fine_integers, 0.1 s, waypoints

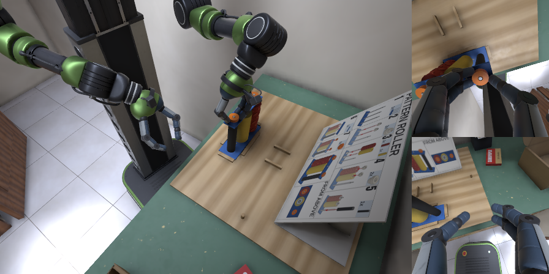R 358 -101 170, 71 0 -70, 0 -100 0, 38, tips 0 -28 146, 12 27 147, -12 27 146. L 427 87 184, 0 0 -100, -21 -98 0, 25, tips 0 23 144, 12 -19 146, -12 -19 146. Base. Camera 737 -283 687, -48 40 -78, 67 74 -4
35777,-10106,16962,28974,5,12077,3783,0,-2772,14573,1151,2739,14658,-1152,2704,14648,42669,8691,18447,-31198,3383,29,2509,0,2328,14409,1152,-1914,14579,-1151,-1867,14629,0,0,0

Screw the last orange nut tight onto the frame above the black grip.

35741,-10091,16972,28972,4,12096,3837,0,-2765,14577,1151,2727,14651,-1151,2793,14666,42606,8696,18454,-30534,-7516,15,2710,0,2303,14414,1151,-1999,14579,-1151,-1934,14632,-21,-69,-2
